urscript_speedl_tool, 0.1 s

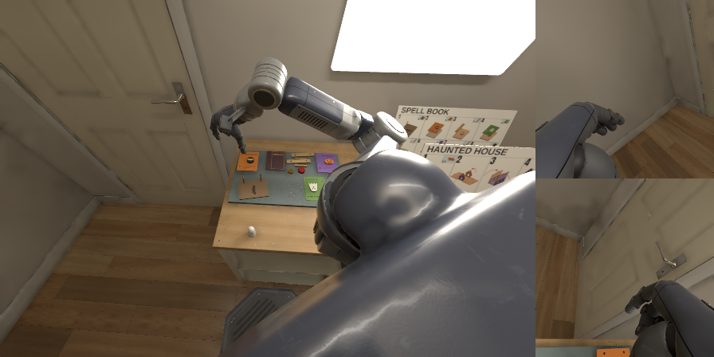R -114 357 418, -5 100 8, -85 -9 52, 56, tips 15 -4 125, 15 91 124, 6 44 75, -10 40 66, -21 39 60. L -478 330 -125, -14 93 34, 91 25 -32, 96, tips 15 12 123, 21 -106 124, 4 -106 125, -13 -107 122, -28 -104 102. Base. Head -41 52. Camera 629, 0 79 62, 100 0 0

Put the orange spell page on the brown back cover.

speedl(in_tool([-0.132, 0.039, 0.038, -0.88, -0.56, -0.44]), a=5) # right
rq_move(139) # right
set_thumb([0.001, 0.037, -0.021]) # right
set_index([0.005, -0.052, -0.072]) # right
set_middle([0.000, 0.000, 0.000]) # right
set_ring([0.000, 0.000, 0.000]) # right
set_little([0.000, 0.000, 0.000]) # right
speedl(in_tool([0.000, 0.000, 0.000, 0.00, 0.00, 0.00]), a=5) # left
rq_move(0) # left
set_thumb([0.000, 0.000, 0.000]) # left
set_index([0.000, 0.000, 0.000]) # left
set_middle([0.000, 0.000, 0.000]) # left
set_ring([0.000, 0.000, 0.000]) # left
set_little([0.000, 0.000, 0.000]) # left
set_base([0.000, 0.000, 0.00])
set_head([0.00, 0.00])
